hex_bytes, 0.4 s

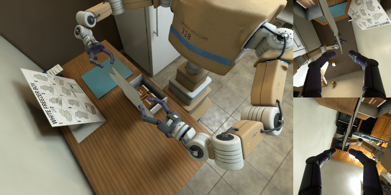R -229 470 428, 59 12 -80, 76 26 60, 34, tips 0 -25 146, 0 25 146. L -38 470 211, -72 12 69, -69 -26 -67, 34, tips 0 25 146, 0 -25 146. Base. Camera 1574, -7 89 45, 100 8 0

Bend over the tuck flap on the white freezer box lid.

78F86DA86800800800BA5800800800800800800791797A7E800800800BAC800800800800800800800800800
